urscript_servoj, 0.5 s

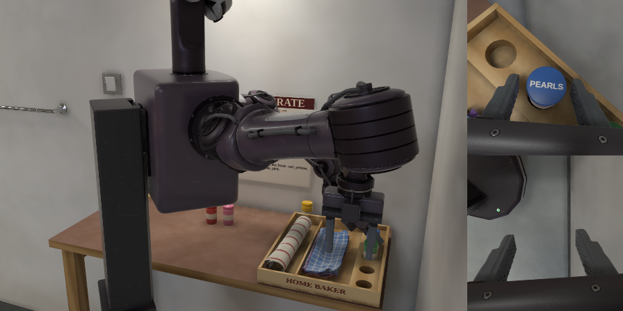R joints 142 73 -134 144 -84 14 107, 302 -270 240, -1 0 -100, 75 -66 -1, 66. L joints 80 22 -113 82 -37 -38 -42, 626 64 59, 64 -3 -77, -5 -100 0, 56. Torso joints 829. Base. Camera -194 -948 672, 33 90 -28, 94 -35 0
servoj([2.4838, 1.2804, -2.3369, 2.5092, -1.4587, 0.2401, 1.8643]) # right
rq_move(103) # right
servoj([1.3984, 0.3798, -1.9764, 1.4327, -0.6388, -0.6645, -0.7303]) # left
rq_move(125) # left
set_torso([0.829])
set_base([0.000, 0.000, 0.0000])

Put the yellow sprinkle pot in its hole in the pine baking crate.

servoj([2.4834, 1.2811, -2.3375, 2.5096, -1.4586, 0.2387, 1.8641]) # right
servoj([1.4612, 0.4413, -1.9413, 1.6029, -0.7660, -0.7173, -0.6272]) # left
set_base([0.000, 0.000, 0.0002])
